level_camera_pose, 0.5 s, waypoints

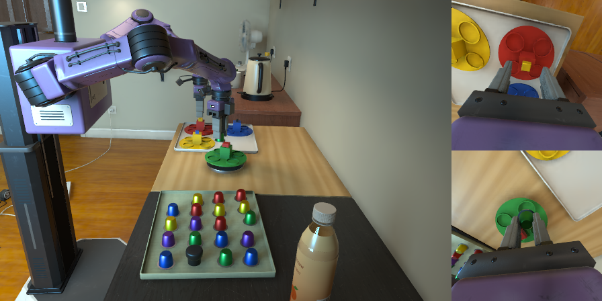R -6 387 1078, 0 100 0, 56 0 83, 26. L -97 404 1392, 0 100 0, 0 0 100, 56. Base. Camera 490, 1 38 92, 100 -3 0
R499597520500600500556500583026 L476601598500600500500500600056 B500500500

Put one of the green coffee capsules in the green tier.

R498603519500600500556500583024
